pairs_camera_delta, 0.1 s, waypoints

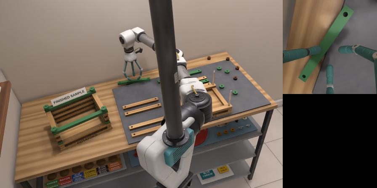R -47 -108 1761, 13 75 64, 7 64 -76, 42, tips 0 -28 199, 23 14 199, -23 14 199. Base. Camera 1144, -11 -74 -66

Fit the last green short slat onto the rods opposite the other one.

position x=-7 y=-1 z=+11 rotation rx=+1.2 ry=+2.3 rz=+2.0 grip=+1 thumb thumb_x=+0 thumb_y=+0 thumb_z=+0 index index_x=+0 index_y=+0 index_z=+0 middle middle_x=+0 middle_y=+0 middle_z=+0 | base forward=+0 left=+0 turn_left=+0.0
